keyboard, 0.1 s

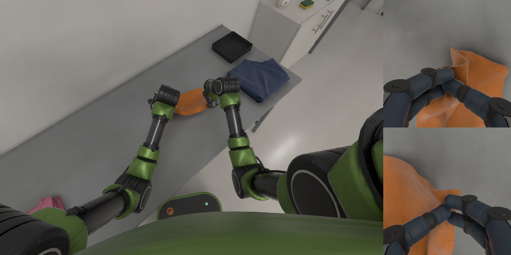R 90 753 509, -2 100 7, 56 7 -82, 0, tips 0 -5 141, 12 6 144, -12 6 144. L -107 753 471, -1 100 7, -24 -7 97, 0, tips 0 3 140, 12 -1 142, -12 -7 145. Base. Camera 883, 0 90 44, 100 0 0

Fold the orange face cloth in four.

R> d1 r10 s1 i1 q1 L> a1 r10 s1 i1
